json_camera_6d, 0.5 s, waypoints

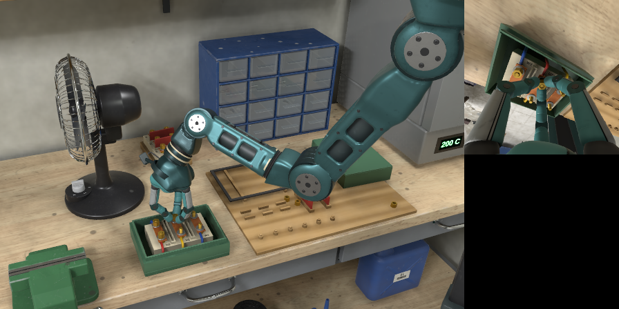R -134 142 1204, -1 85 52, 93 -18 31, 10, tips 0 -12 152, 12 7 152, -12 7 153. Base. Camera 833, 2 -85 -53
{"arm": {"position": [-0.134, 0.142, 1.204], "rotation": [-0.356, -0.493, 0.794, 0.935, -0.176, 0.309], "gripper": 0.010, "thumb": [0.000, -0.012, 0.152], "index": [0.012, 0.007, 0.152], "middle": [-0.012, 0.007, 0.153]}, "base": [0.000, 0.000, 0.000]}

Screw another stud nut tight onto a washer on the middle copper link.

{"arm": {"position": [-0.133, 0.142, 1.203], "rotation": [-0.779, -0.345, 0.524, 0.627, -0.405, 0.665], "gripper": 0.012, "thumb": [0.000, -0.015, 0.152], "index": [0.013, 0.008, 0.153], "middle": [-0.010, 0.005, 0.153]}, "base": [0.000, 0.000, 0.000]}
